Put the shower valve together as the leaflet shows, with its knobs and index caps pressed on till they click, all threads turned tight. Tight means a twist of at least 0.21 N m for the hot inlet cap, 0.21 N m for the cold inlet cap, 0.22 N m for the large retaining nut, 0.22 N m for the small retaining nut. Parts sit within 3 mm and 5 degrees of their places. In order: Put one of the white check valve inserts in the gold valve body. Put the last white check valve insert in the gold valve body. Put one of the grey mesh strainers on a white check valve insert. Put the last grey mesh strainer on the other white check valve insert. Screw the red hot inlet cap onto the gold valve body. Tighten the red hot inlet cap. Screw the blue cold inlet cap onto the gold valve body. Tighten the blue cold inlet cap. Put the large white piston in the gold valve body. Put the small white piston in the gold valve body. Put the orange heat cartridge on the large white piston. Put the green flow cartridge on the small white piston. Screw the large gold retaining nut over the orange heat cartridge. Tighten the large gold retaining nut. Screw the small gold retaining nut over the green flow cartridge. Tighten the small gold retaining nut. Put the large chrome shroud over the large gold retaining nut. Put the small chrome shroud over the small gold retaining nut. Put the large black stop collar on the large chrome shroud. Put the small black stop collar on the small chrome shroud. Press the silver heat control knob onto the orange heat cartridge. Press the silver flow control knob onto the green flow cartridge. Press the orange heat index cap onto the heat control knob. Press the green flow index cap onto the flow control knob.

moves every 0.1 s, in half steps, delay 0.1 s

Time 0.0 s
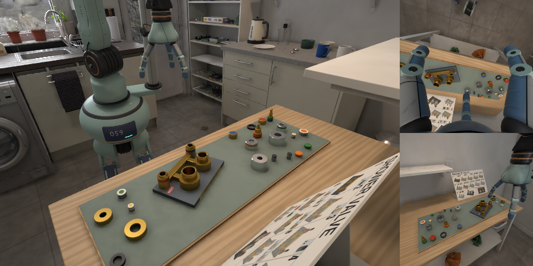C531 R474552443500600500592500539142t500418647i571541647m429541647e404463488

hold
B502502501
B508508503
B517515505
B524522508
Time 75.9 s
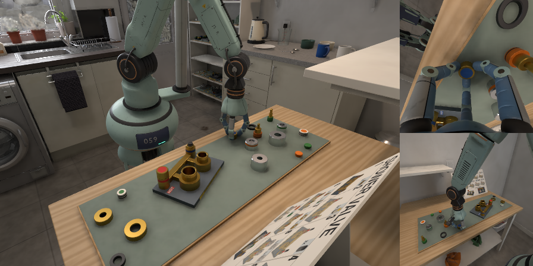C531 R532610435500600500569500427027t500479647i519511647m481511647e483478453

Rt500518491i475486485m524486485
hold
hold
R500480500
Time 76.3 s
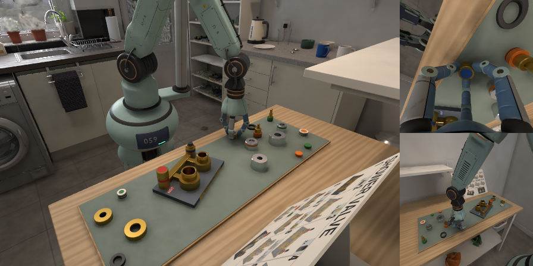C531 R532610435500600500569500427025t500479646i517511646m482510646e483478453

R496462498500494500500
R478464482501458498500
R459472465501420498500
R452476457500406500500
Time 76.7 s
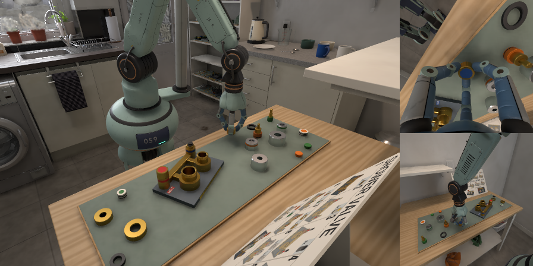C531 R529603433501600501583500444025t500479646i517511646m482510646e478475455

R453476460499406502500
R453476460499406502500
R453476460500406500500
R453476460500406500500
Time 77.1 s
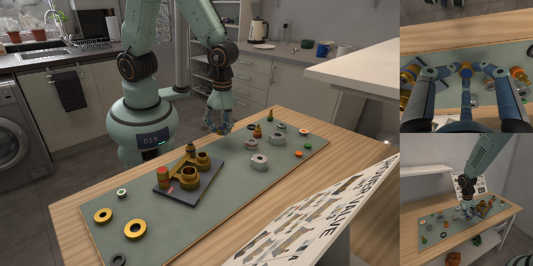C531 R518598424500600501599500512025t500479646i517511646m482510646e470472455

R453476460500406500500
R453476460499406502500i477486486m524488486
R455478461497406501500
R455478461498406499500
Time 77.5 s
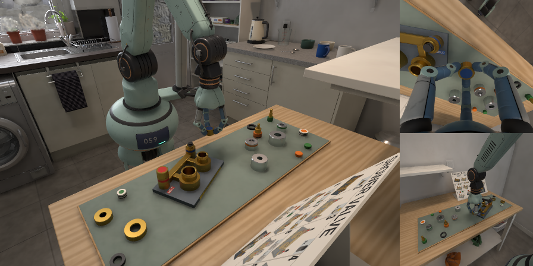C531 R508593415500600501567500574025t500479646i518511646m482510646e463469456

R453480460500408500500
R453488460499408502500
R457500462499410502500
R466504471499428502500
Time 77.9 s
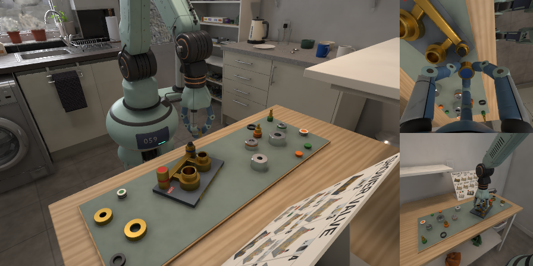C531 R498590406500600500504500600025t500479646i518510646m482510646e458468456

R476504481498450499500
R488502489498474499500
hold
hold
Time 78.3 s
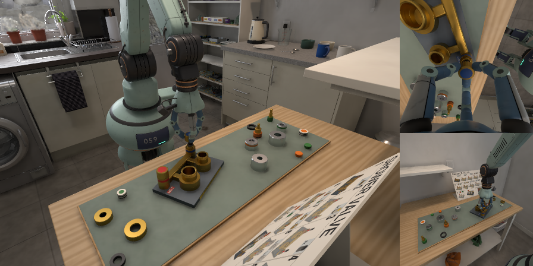C531 R493590402500600500473500596025t500479646i518510646m482510646e457468455

hold
R499508502
R501516503
R502518501
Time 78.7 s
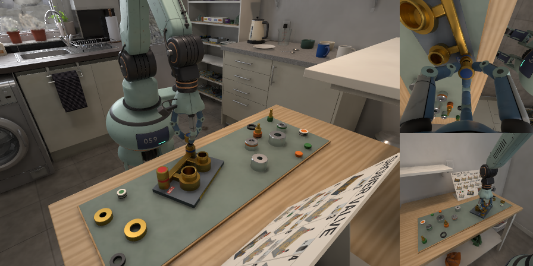C531 R493592402500600500473500596025t500479646i518510646m482510646e458468454

R500516500
R500514500
R500514500
R500512500
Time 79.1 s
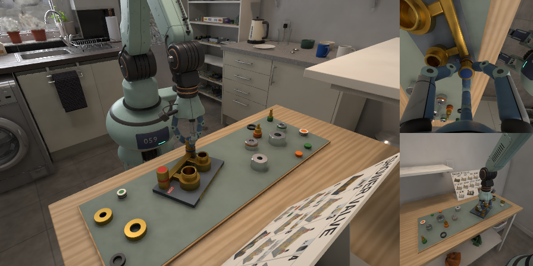C531 R493595402500600500473500596025t500479646i518510646m482510646e459469452

R500508500
hold
hold
R500504500500548500500
R500504500500598500500
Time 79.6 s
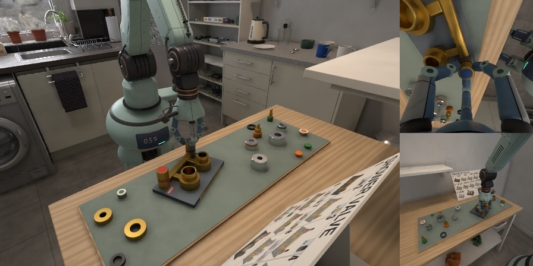C531 R493596402500600499473501596025t500480646i518510646m483510646e460470451

R500504500502614501500
R500504500502616501500
R500504500500618500500
R497504501500618500500
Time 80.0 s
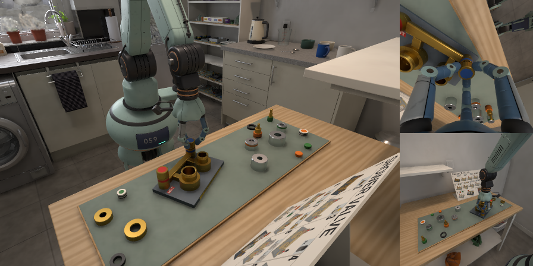C531 R493596402500600500549500587025t500480646i518510646m483510646e460470451

R497504501500618500500i476488485
R499504502502618501500
R499504502502620501500
R497504501500618500500
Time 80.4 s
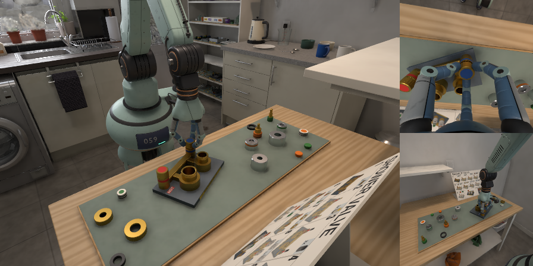C531 R493596402500600500599500516025t500480646i517510646m483510646e460470451

R497504501500616500500
R499504502502616501500
R499504502502616501500
R499504502500618500500
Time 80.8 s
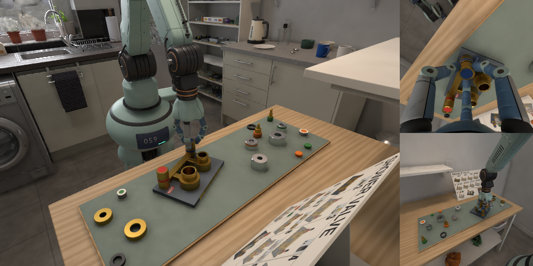C531 R493596402500600500575500434025t500480645i518511646m483510646e460470451

R499504502500618500500
R499504502500616500500
R499504502502616501500
R499504502502616501500
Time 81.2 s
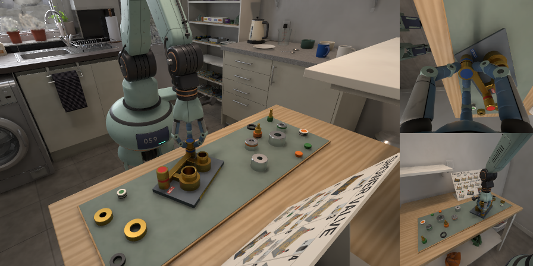C531 R493597402501600500496500400025t500480645i518511646m483510646e460470451

R499504502500618500500
R499504502500620500500
R499504502500618500500
R499504502502618501500
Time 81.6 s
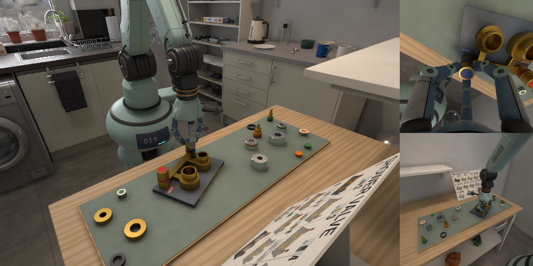C531 R493597402501600500420500439025t500480645i518511646m483511646e460470451

R499502502502618501500
R499504502499618502500
R499504502499618502500
R500502500500610500500
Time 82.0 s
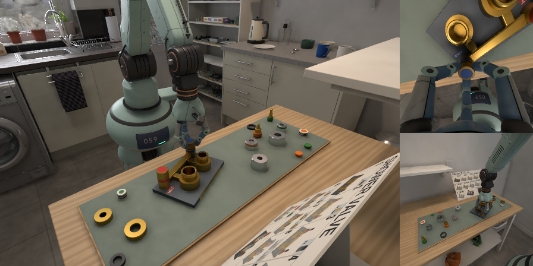C531 R493597402500600499403500523025t500480645i518510646m483510646e460470451

R500504500500568500500i475488486
R499504502500524500500
hold
hold
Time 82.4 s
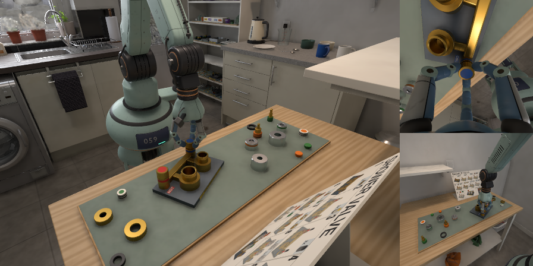C531 R493597402500600499427501569025t500480645i518511646m483510646e460470451

R499504502502500501500t500513494i481491491m518490491
Rt500505498i493497497m506496497
Rt500499500i501500500m499500500
Rt500497500i503501500m497502500
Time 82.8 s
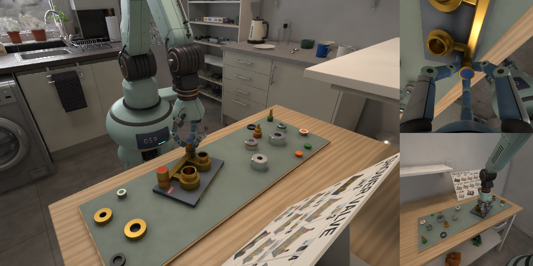C531 R493597402500600499427500569026t500479646i518511646m482510646e460470451

Rt500495500i504502500m496502500
Rm497502500
R500500500t500498500
Rt500499500i502501500m498502500
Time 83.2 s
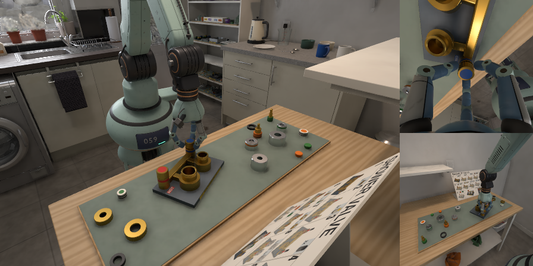C531 R493597403500600500427500569035t500474646i522513646m479512646e460470451

R500500500500492500500m498501500
R500500500500450500500t500499500i501501500
R498500499500406500500t500499501
R498500499500388500500t500499501
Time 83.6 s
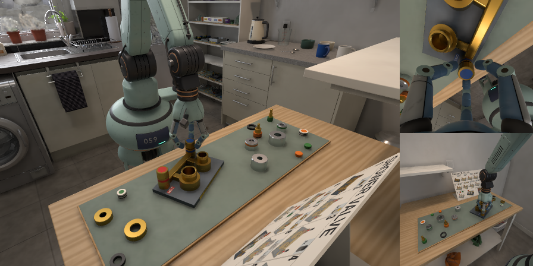C531 R493597402500600500412500547038t500473646i524513646m477514646e460470451

R500500500500384500500
R500500500500382500500t500499500m499500500
R500500500501382498500
R500500500501380498500
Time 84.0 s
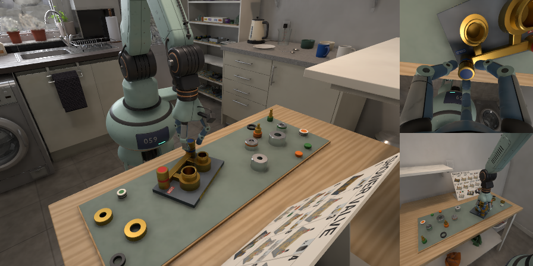C531 R493597402500600499407500462039t500472647i524514646m476514646e460470451

R500500500500382500500i501500500
R500500500500382500500
R500500500500382500500
R500500500500382500500
